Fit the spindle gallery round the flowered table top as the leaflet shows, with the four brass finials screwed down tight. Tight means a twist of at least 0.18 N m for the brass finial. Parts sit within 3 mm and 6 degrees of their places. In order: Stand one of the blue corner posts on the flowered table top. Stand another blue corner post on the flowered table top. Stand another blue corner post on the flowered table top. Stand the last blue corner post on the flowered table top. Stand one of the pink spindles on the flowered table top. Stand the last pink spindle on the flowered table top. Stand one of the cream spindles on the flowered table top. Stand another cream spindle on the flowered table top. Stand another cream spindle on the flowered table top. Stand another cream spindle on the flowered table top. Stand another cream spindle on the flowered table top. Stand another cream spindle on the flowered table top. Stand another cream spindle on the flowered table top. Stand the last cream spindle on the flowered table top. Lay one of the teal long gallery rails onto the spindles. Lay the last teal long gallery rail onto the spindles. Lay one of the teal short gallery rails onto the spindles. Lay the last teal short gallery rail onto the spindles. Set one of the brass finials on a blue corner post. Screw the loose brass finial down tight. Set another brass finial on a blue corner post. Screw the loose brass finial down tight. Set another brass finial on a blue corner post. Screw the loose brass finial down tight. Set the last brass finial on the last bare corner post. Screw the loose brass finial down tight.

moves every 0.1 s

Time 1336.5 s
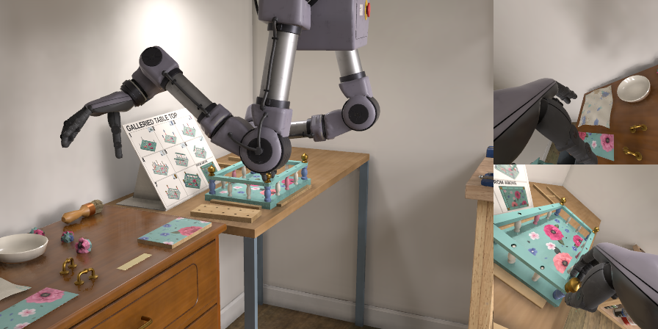C513 R514625739500600499541501591030t514524625i522569626m505568625r489540561l473539555e578566678 L413573599479593471596526513096t515512623i526395624m505394625r484394622l460398603e509570574

R500499500501446501500i500499499l500499504
R501499500501446501500
R501500500500445501500
R501499500499445501500r500500501
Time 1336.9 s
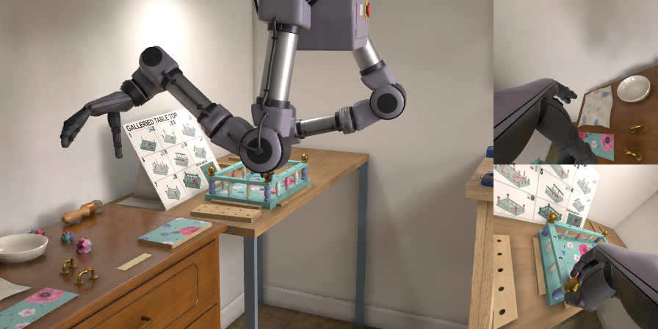C513 R514625738501600500458501591028t515525625i522568625m505568625r489540565l473538559e597559684 L413573599479593471596526513096t515512623i526395624m505394625r484394622l460398603e508570574

R500499500499446501500
R500499500500445501500
R500499500499446501500
R501499500499447501500
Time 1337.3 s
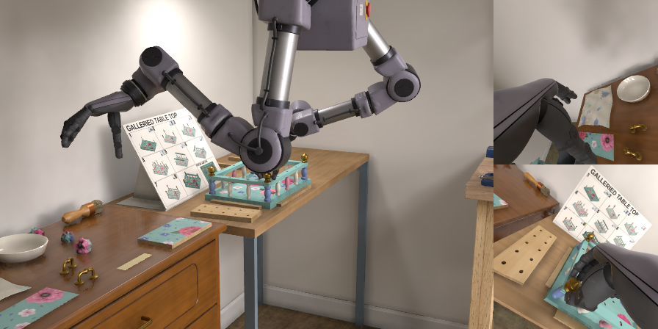C513 R514625738501600501411501546028t515525625i522568625m505568625r489540566l473538559e608548705 L413573599479593471596526513096t515512623i526395624m505394625r484394622l460398603e509570574

R500499501499446501500
R500500501499446501500
R500499501499447500500
R500499501499446499500
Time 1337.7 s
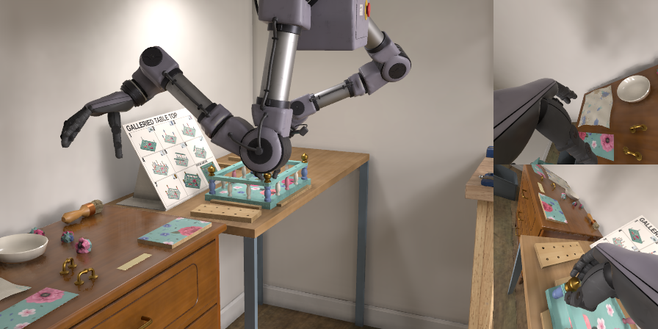C513 R515625738500600501404500472028t515525625i522568625m505568625r489540566l473538559e605537733 L413573599479593471596526513096t515512623i526395624m505394625r484394622l460398603e509570574

R500499500498445499500
R499498500498445500500
R499498500498445500500
R500499500499445499500
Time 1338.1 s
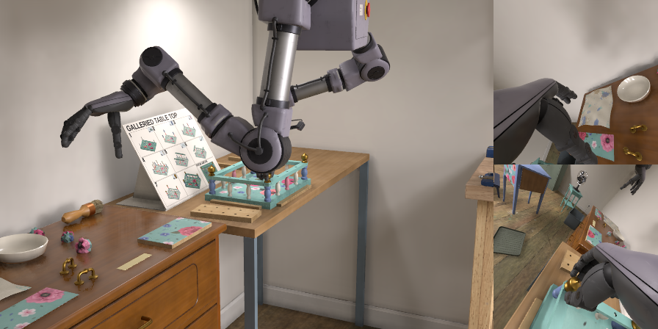C513 R515625739499600501448501414028t515525625i522568625m505568625r489540566l473538559e592541742 L413573599479593471596526513096t515512623i526395624m505394625r484394622l460398603e509570574

R500499500499445499500
R499499500499446498500
R499499501500456498500
R499499500500468498500
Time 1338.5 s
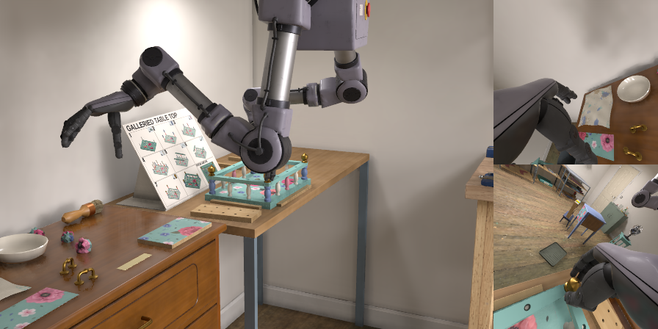C513 R515625739499600500521500402028t515525625i522568625m505568625r489540566l473538559e576556733 L413573599479593471596526513096t515512623i526395624m505394625r484394622l460398603e509570574

R501499500500482498500
hold
hold
Rt500503499m500499500
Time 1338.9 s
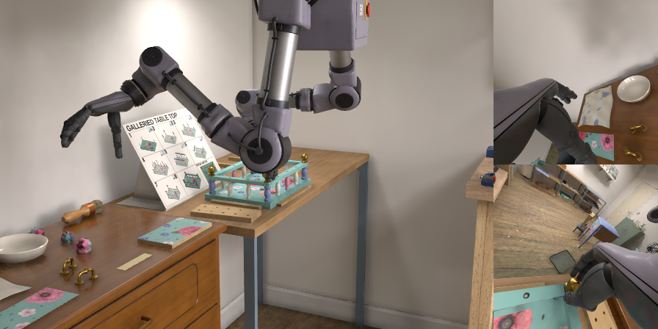C513 R515625739500600500542500409028t515525625i522568625m505568625r489540566l473538559e572559729 L413573599479593471596526513096t515512623i526395624m505394625r484394622l460398603e509570574

R500500500500501500500t500506499i500496500m500495500
Rt500506500
R500500500500501500500t500499500i500496500m500495500
R500500500500501500500i500496500m500499500
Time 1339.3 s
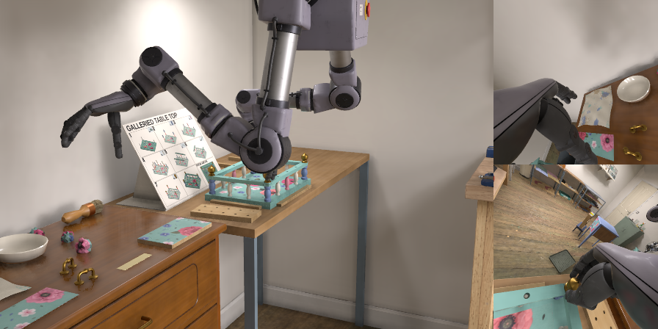C513 R515625739500600500541500409022t515528625i522565625m505565626r489540566l473538559e572559729 L413573599479593471596526513096t515512623i526395624m505394625r484394622l460398603e509570574

Ri500496500
R500500501500501500500t500502500i500501500m500498499
R499500500500502500500t501518495i499493497m500491496r500501499l500500499
R499500500500507500500t503533488i499485495m500484493r500500497l500500497
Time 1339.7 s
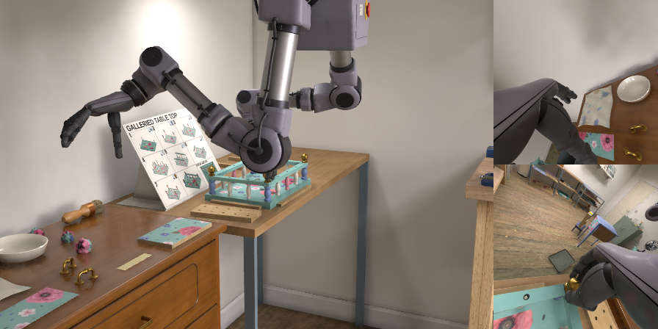C513 R515625739500600500540500408022t515527624i522564625m505564626r489540566l473538559e573559730 L413573599479593471596526513096t515512623i526395624m505394625r484394622l460398603e509570574

R500500500500514500500t505541480i498479492m500479490
R500500500500528500500m500480490r500500497
R500500500500540500500i498480492m500479490r500500497l500500498
R500500499500547501500t507540480r500500497l500500498
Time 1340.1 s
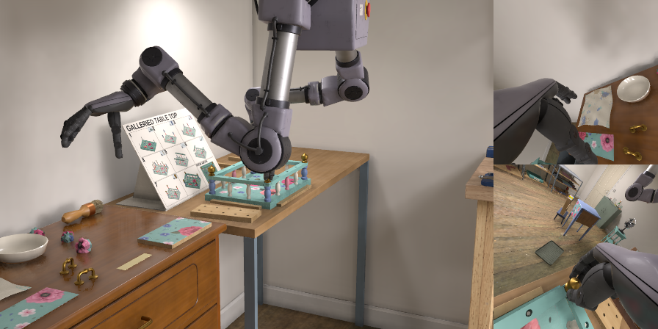C513 R515625739501600500504500400017t513531624i522562625m505562625r489540562l473538556e581552737 L413573599479593472596526513096t515512623i526395624m505394625r484394622l460398603e509570574

R500500499500547501500m500479489r500500497l500500498
R499500500500548501500r500501497l500501498
R499500500500548500500
R499500500501548501500r500501498l500501498
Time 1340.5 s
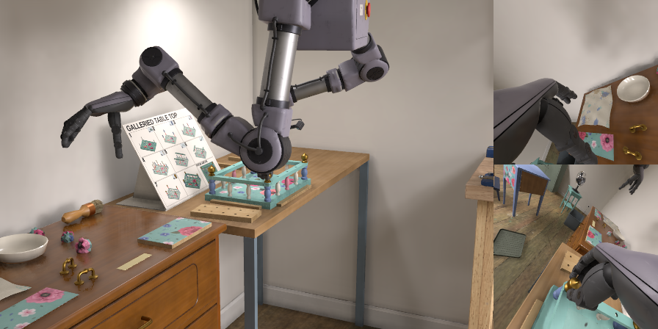C513 R515625738501600500441500419017t513531624i522562625m505562625r488541558l473539553e595538743 L413573599479594472596526513096t515512623i526395624m505394625r484394622l460398603e508570574

R499500500501548501500
R499500500501548501500
R499500500500546501500t508540480r500501499l500501499
R499500500501541501500
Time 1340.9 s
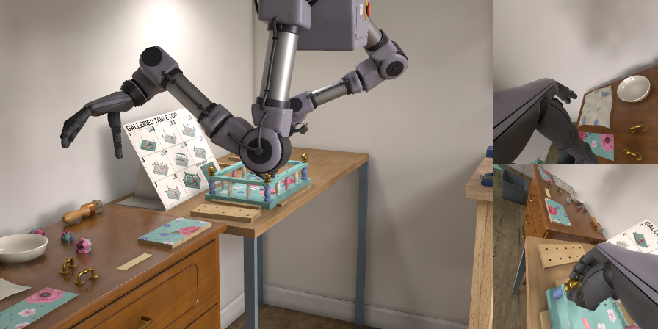C513 R514625738501600499404500473017t514531624i522562625m505562625r488541557l472540552e606537732 L413573599479593472596526513096t515512623i526395624m505394625r484394622l460398603e508570574

R499500500501533500500
R499500500501525500500
R499500501501520500500
R500500501501517500500
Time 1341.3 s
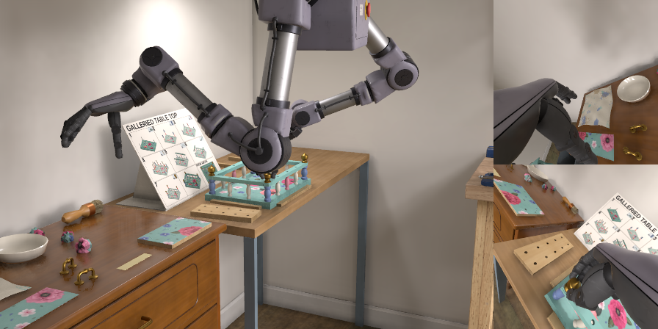C513 R514625738500600499400500508017t514531624i522562625m505562625r488542556l472540551e609544717 L413573599479593471596526513096t515512623i526395624m505394625r484394622l460398603e509570574

R499500500501517500500
R499500501500516500500
R499500500500516500500
R500500501501517500500
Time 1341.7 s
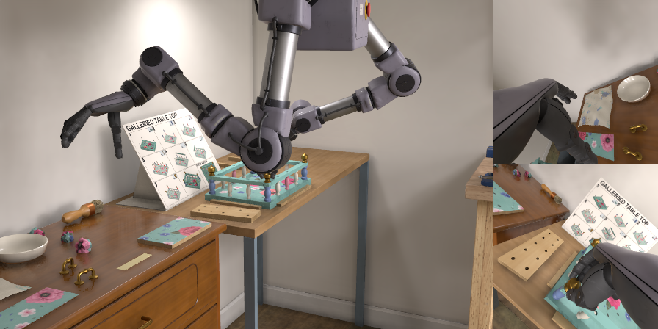C513 R514625738500600499406500534017t514531624i522562625m505562625r488542556l472540551e609547708 L413573599479593471596526513096t515512623i526395624m505394625r484394622l460398603e509570574

R500500500501517500500
R499500500500517499500
R500500501500516500500
R500500501500517500500
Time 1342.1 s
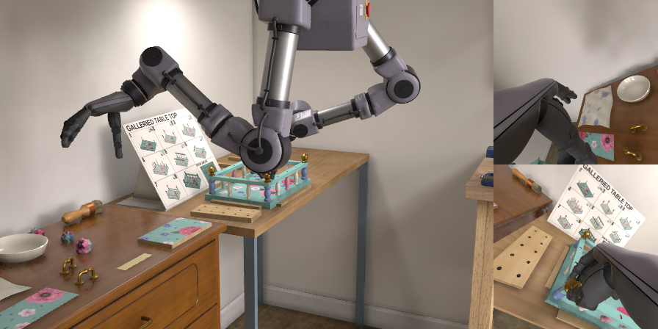C513 R514625738500600500417500556017t514531624i522562625m505562625r488542556l472540551e607551699 L413573599479593471596526513096t515512623i526395624m505394625r484394622l460398603e509570574

R500500501500516500500
R500500501500516499500
R500500500501516499500t509540479r500501499l500500499
R500500500501517500500
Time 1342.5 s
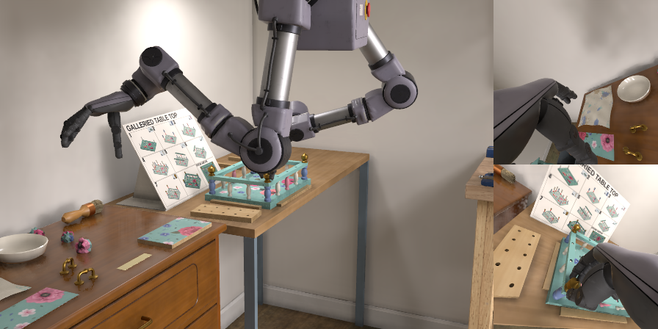C513 R514625738500600500431500573017t514531624i522562625m505562625r488542556l472540551e604554692 L413573599479593471596526513096t515512623i526395624m505394625r484394622l460398603e509570574

R500500501500517500500
R500500501500516500500
R499500500500517500500
R499500500500517500500
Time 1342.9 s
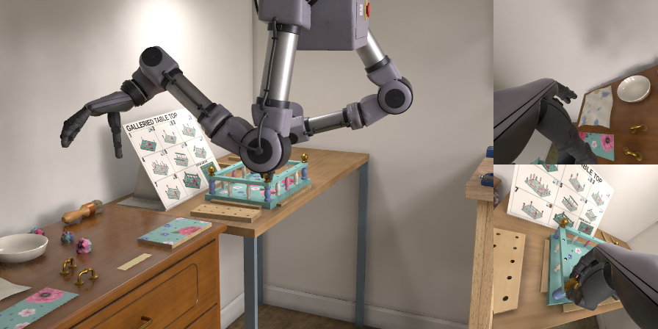C513 R514625738500600500450500587017t515531624i522562625m505562625r488543555l472540550e599557686 L413573599479593471596526513096t515512623i526395624m505394625r484394622l460398603e509570574

R500500501500517500500
R500500501500517499500
R500500501500516499500
R500500500500517500500
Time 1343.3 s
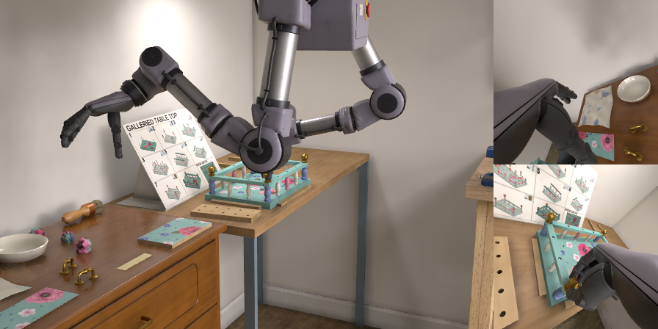C513 R514625738500600500472500596017t514531624i522562625m505562625r488543555l472540550e594560681 L413573599479593471596526513096t515512623i526395624m505394625r484394622l460398603e509570574

R500500501500516500500
R500500501500512500500
R500500500500508499500
R500500500500506500500
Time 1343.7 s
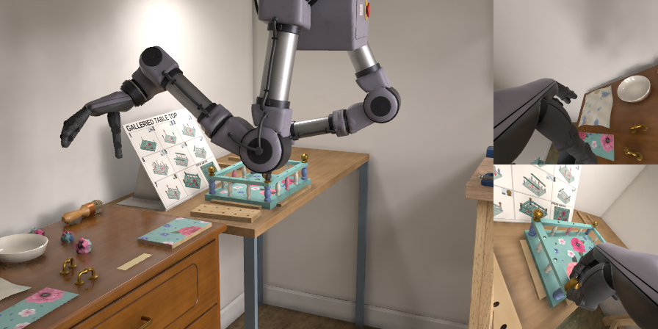C513 R514625738500600500488500599017t514531624i522562625m505562625r488543555l472540550e590562679 L413573599479593471596526513096t515512623i526395624m505394625r484394622l460398603e509570574

R500500500500506500500
R500500500500506500500
R500500501500506499500
R500500501500506500500
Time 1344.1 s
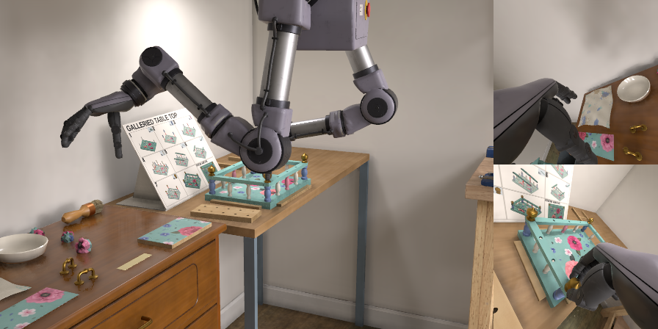C513 R514625738500600500497500600017t514531624i522562625m505562625r488543555l472540550e587563678 L413573599479593471596526513096t515512623i526395624m505394625r484394622l460398603e509570574

R500500500500506500500
R500500500500506500500
R500500500500506500500
R500500500500506500500
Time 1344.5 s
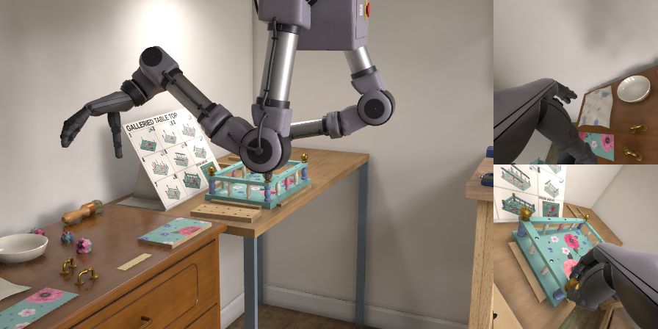C513 R514625738500600500504500600017t513531624i522562625m505562625r488543555l472540550e586564678 L413573599479593471596526513096t515512623i526395624m505394625r484394622l460398603e509570574

R500500501500506500500
R500500500500506500500t511540479i498479491
R501500500500507499500
R500500500500507499500
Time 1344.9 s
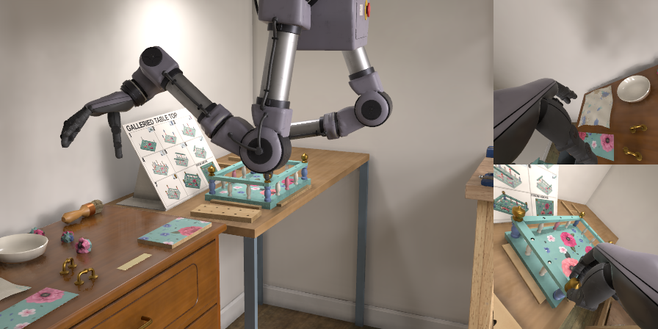C513 R514625739500600500511500599017t513531624i522562625m505562625r488543555l472540550e584564677 L413573599479593471596526513096t515512623i526395624m505394625r484394622l460398603e509570574

R500500500500506500500
R500500500499506500500
R501500500499506500500
R501500500500507500500
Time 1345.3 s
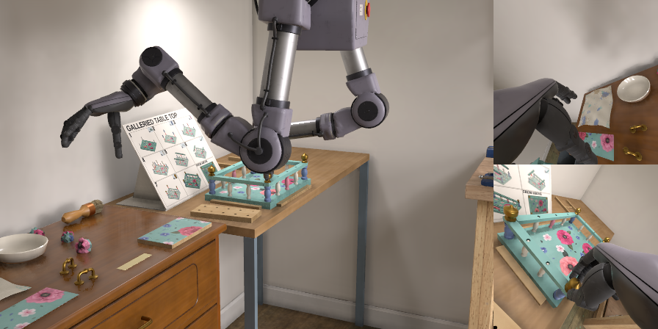C513 R514625739500600500519500598017t512530624i522561625m505562625r488543555l472540550e582565678 L413573599479593471596526513096t515512623i526395624m505394625r484394622l460398603e509570574

R501500500500507500500
R501500500500507500500
R501500500500506500500t514540479
R501500500500506499500
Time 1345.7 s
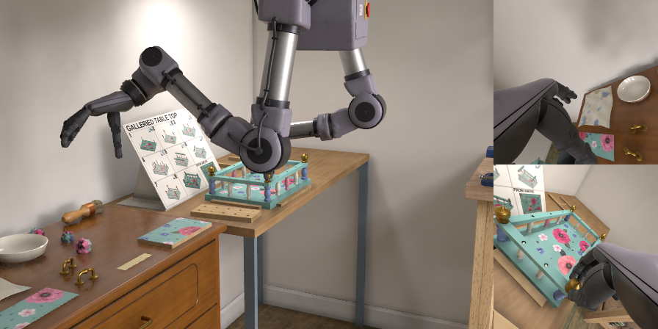C513 R514625739499600500526500596017t511531624i522561625m505562625r488543555l472540550e580566678 L413573599479593471596526513096t515512623i526395624m505394625r484394622l460398603e509570574

R501500500500499500500
hold
Rt516541479i498481492
hold
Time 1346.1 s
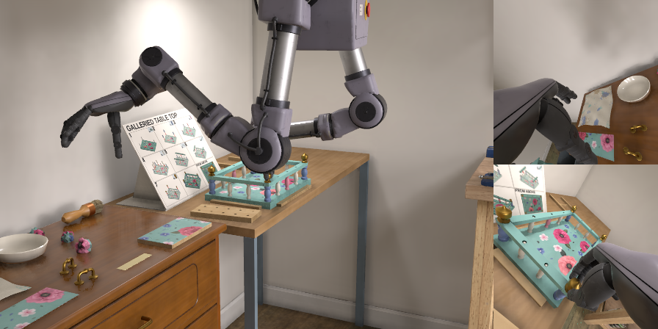C513 R514625739499600500525500597017t512530624i522561625m505562625r488543555l472540550e580566678 L413573599479593471596526513096t515512623i526395624m505394625r484394622l460398603e509570574

hold
R500500500500501500500t509525491i499489496m500488495
R500500500500500500500t501502500i500499500m500499500
R500500500500501500500t500499500i500501500m500501500
hold
Rt501500500i500501500
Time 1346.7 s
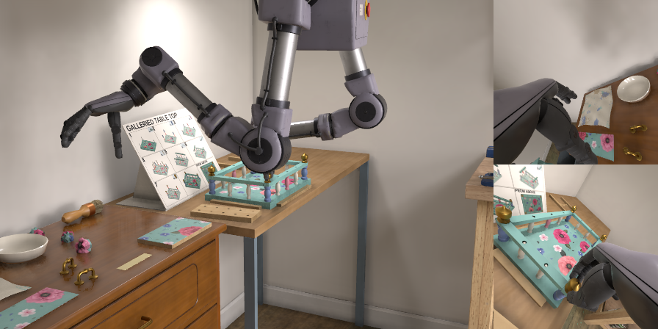C513 R514625739499600500525500597021t511528624i522563625m505564625r488543555l472540550e580566678 L413573599479593471596526513096t515512623i526395624m505394625r484394622l460398603e509570574

Rt501500500m500501500
Rt501497500i500504500m500504500
Rt502493500i501509500m500509500r500498504l500498504
Rt502494500i501510500m500507500r500497506l500499504
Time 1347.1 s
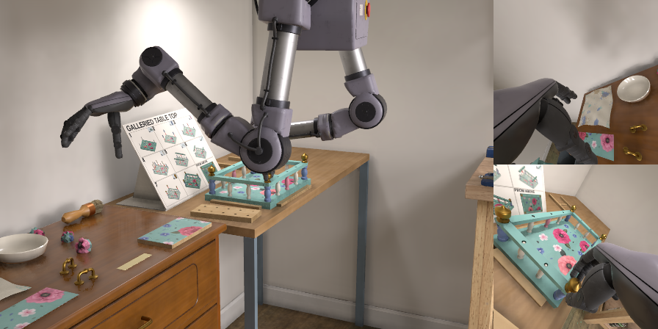C513 R514625739499600500526500597032t513523624i522569625m505570625r488542558l473539553e580566678 L413573599479593471596526513096t515512623i526395624m505394625r484394622l460398603e509570574

R500498500t502497500i500505500m500503500r500497507l500499504
R500493500i500501500r500499506l500499505
R500486500t501501500i500498500r500500504
R500475500i500499500r500500503l500499504
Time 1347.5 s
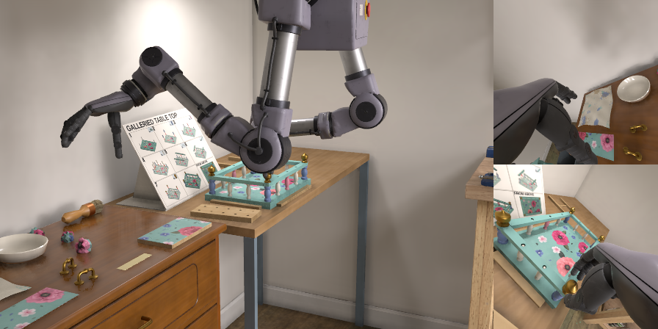C513 R514621739499600500526500597035t515522624i523572625m505572625r489540565l473538558e580565677 L413573599479593471596526513096t515512623i526395624m505394625r484394622l460398603e509570574

R500464500
R500455500r500500501
R500453500
R500460500
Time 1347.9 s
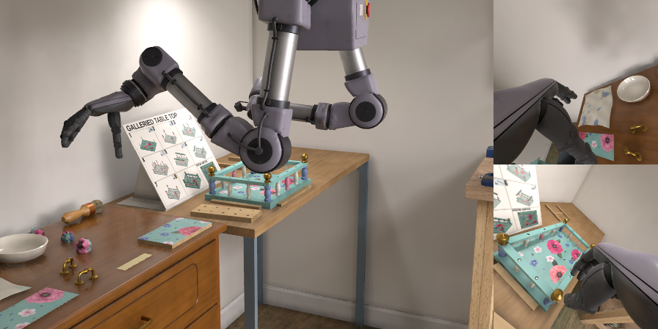C513 R514603739499600500526500597035t515522624i523571625m505572625r489540566l473537560e580565676 L413573599479593471596526513096t515512623i526395624m505394625r484394622l460398603e509570574

R500470500
R500484500
hold
hold
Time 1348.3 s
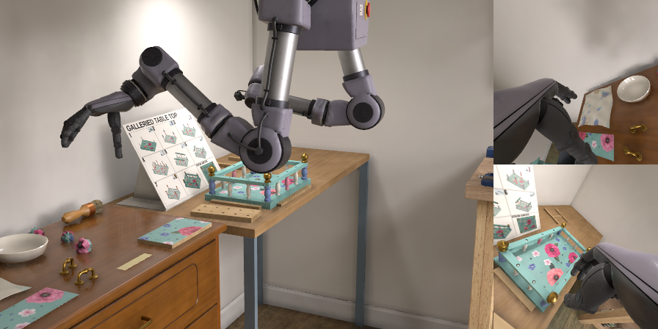C513 R514598739499600500526500597035t515522624i523571625m505572625r489540566l473537560e578566676 L413573599479593471596526513096t515512623i526395624m505394625r484394622l460398603e509570574

hold
hold
hold
hold
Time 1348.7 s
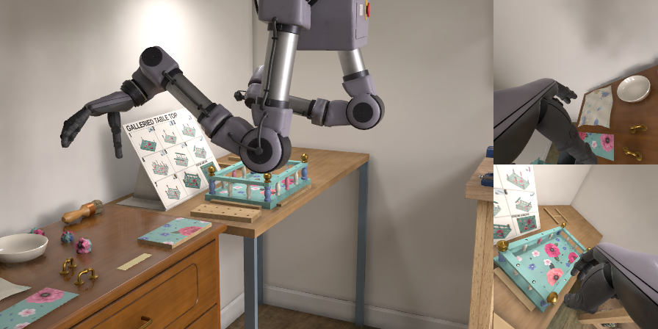C513 R514598739499600500526500597035t515522624i523571625m505572625r489540566l473537560e578566676 L413573599479593471596526513096t515512623i526395624m505394625r484394622l460398603e509570574

hold
hold
hold
hold
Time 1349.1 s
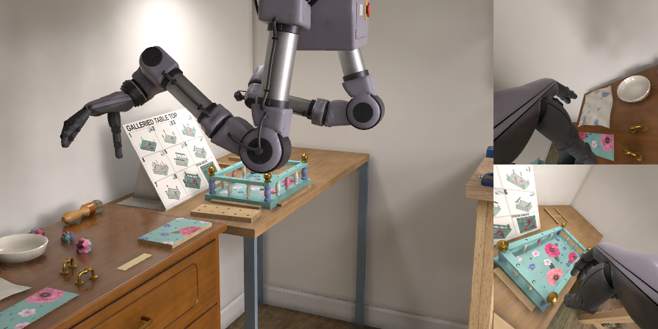C513 R514598739499600500526500597035t515522624i523571625m505572625r489540566l473537560e578566676 L413573599479593471596526513096t515512623i526395624m505394625r484394622l460398603e509570574

done
